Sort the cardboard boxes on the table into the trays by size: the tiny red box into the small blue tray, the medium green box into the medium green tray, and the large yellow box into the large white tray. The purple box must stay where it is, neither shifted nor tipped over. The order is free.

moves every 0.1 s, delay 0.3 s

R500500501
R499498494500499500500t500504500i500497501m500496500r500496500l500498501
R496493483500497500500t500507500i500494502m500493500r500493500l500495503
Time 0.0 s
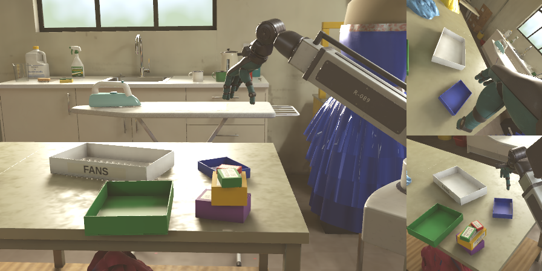C513 R528549589500600500434500575093t515490622i521603619m504605623r487605619l472601598e567512560

R494488470500494500500t500510500i500491503m500490500r500490500l500493504
R491484458499490500500t500505501i500498501m500499500r500495500l500496502
R490483451499487500500t501516501i500492502m500495501r500496500l500497501
R489482450499487500500t500501500i500499500m500498500r500499500l501500500
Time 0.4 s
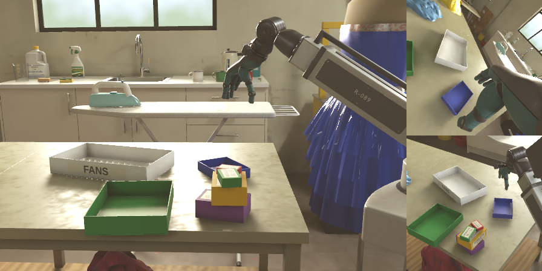C513 R527547584500600501432500573090t515495622i521600620m504600623r488600620l472598600e566511557

R490482450499487500500t500504500i500497501m500498500r500498500l500499500
R490481449499487500500t500513499i500492502m500494500r500499500
R490482450499487500500t500497499i499500500m500499500l500501500
R489482451499487500500i500502500l500500501
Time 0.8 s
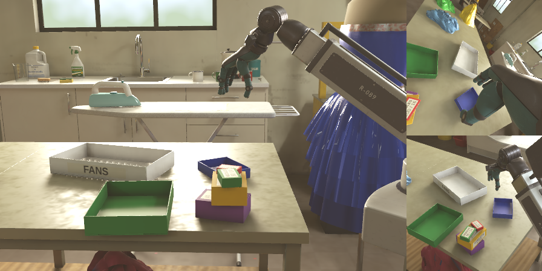C513 R523540564500600501421500561075t515505623i521593622m504595623r488595620l472595602e565506544

R490484457499489500500
R493487466498492500500
R496492480
R498497492499498500500
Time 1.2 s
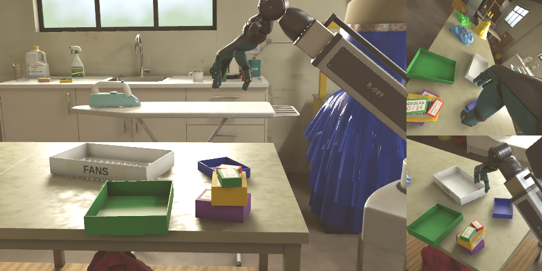C513 R518532543500600501411499546075t515504622i521593622m504594623r488595620l472595602e563499531

hold
hold
hold
R500499502
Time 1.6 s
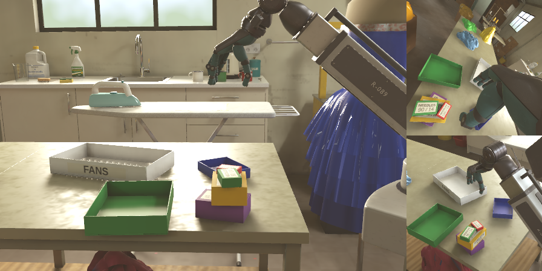C513 R517530535500600501409500541078t515501622i521594622m504594623r488595620l472594602e562496524

hold
R500499503
R500499504
hold
hold
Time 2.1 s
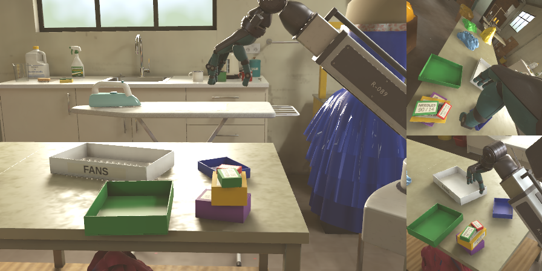C513 R517529535500600500409500540078t515501622i521594622m504594623r488595620l472594602e562496525

R500500501
hold
R500503501
R500508502e500508500
R500513502e500514500
R500518502e500519500
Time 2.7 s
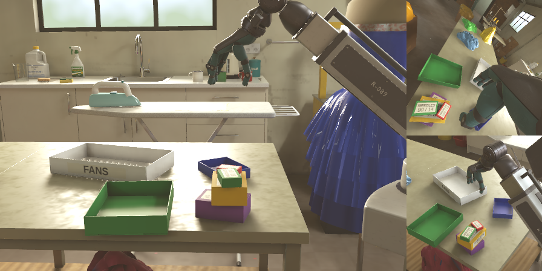C513 R517529536500600500409500540078t515501622i521594622m504594623r488595620l472594602e562496525

R500523501e500523500
R500528502e501527500
R500528502e501528500
R500527502e501526500
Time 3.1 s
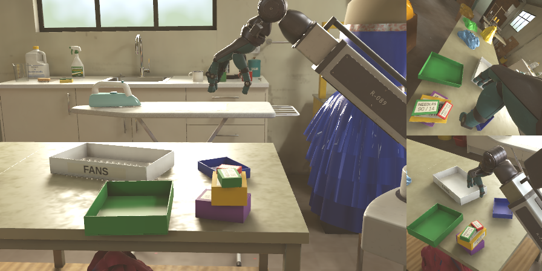C513 R517536536500600500409500540078t515501622i521594622m504594623r488595620l472594602e562501525

R500525501e500525500
R500524501e500524500
R500523501e500523500
R500522502e500523500
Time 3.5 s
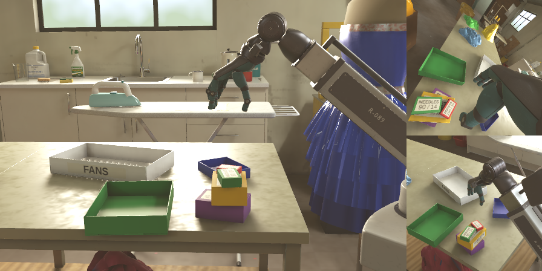C513 R517547536500600500409500540078t515501622i521594622m504594623r488595620l472594602e562512525

R500522502e500523500
R500524502e500524500
R500523501e500523500
R500521501e500522500
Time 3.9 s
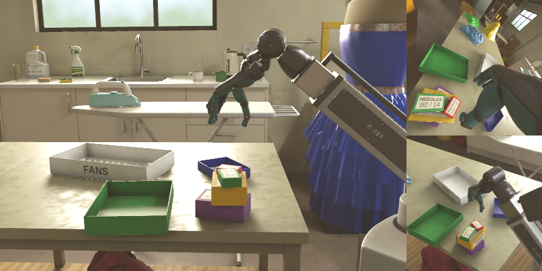C513 R516557536500600500409500540078t515501622i521594622m504594623r488595620l472594602e562522525

R500521501e500522500
R500523502e500523500
R500524502e501525500
R500523501e500524500
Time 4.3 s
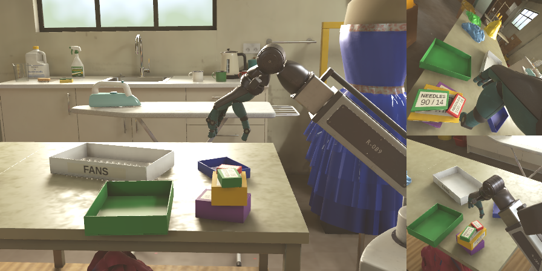C513 R516567536500600500409500540078t515501622i521594622m504594623r488595620l472594602e562532525

R500519501e500520500
R500514501e499515499
R500508502
hold
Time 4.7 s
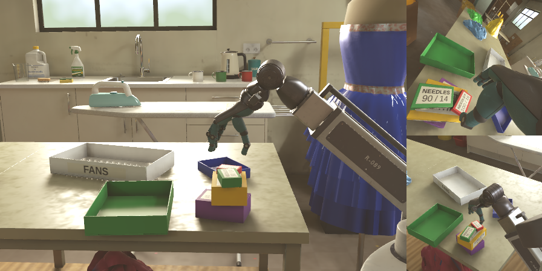C513 R516576536500600500409500540078t515501622i521594622m504594623r488595620l472594602e562542525

hold
R501501501
hold
hold
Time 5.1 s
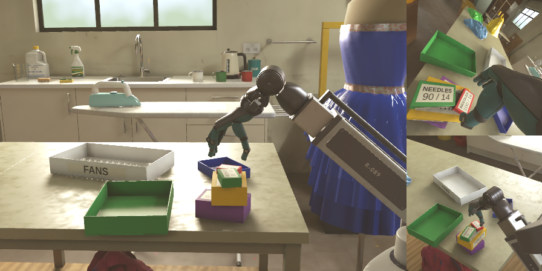C513 R516579536500600500409500540078t515501622i521594622m504594623r488595620l472594602e561545525

R500510502
R501520502499499500500
R501522502
R501518502
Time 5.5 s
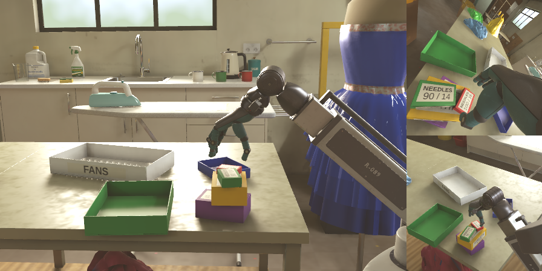C513 R517579536500600500409500540078t515501622i521594622m504594623r488595620l472594602e562546525

R500513502
R500509501
R500504501
hold
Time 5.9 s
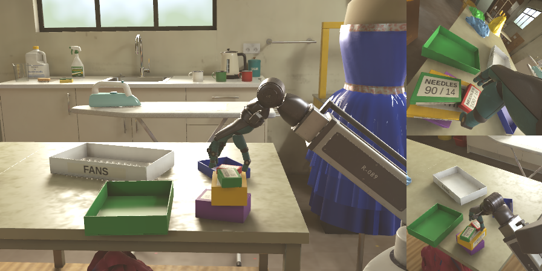C513 R517588536500600500408500540078t515501622i521594622m504594623r488595620l472594602e563553526

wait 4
R500501501
hold
hold
hold
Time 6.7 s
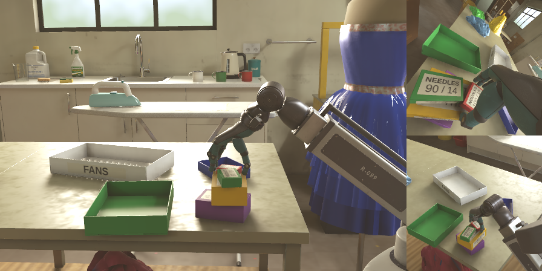C513 R517589536500600500408500540078t515501622i521594622m504594623r488595620l472594602e563555526

Rt500503500i500497501m500497500r500497500l500497501
Rt500507500i500493501m500494500r500494500l500494502
Rt500510500i500490501m500491500r500491500l501492503
Rt500511500i500489500m500501499r500489500
R501500501t500509500i500494500r500489500l500494502
Rt500508500i500495500m500501500r500496500
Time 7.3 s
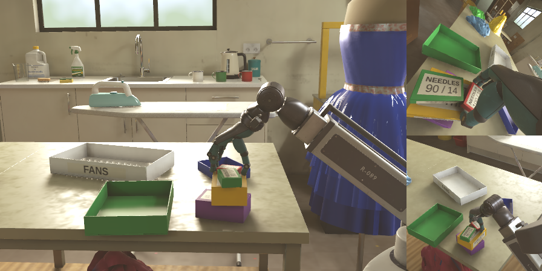C513 R517590536500600500408500540071t515504622i521589623m504592623r488591620l472590604e563555525

Rt500498500m500498500r500499500l500497501
Rt500503500i500493500m500496500
Rt500510499i500490500m500495500r500498500
Rt501513499m500496500
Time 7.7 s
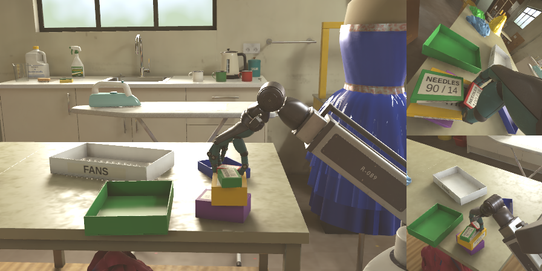C513 R517589536500600500408500540062t515511622i521583623m504592623r487582620l472583606e563555525

R500497502t501516498i499489500m500494500l500499500
R500490502i499488499m500495500r500498500l500496501
R500483508500502501500i499487499m500496500
R499479519500505500500
R499484533500509500500
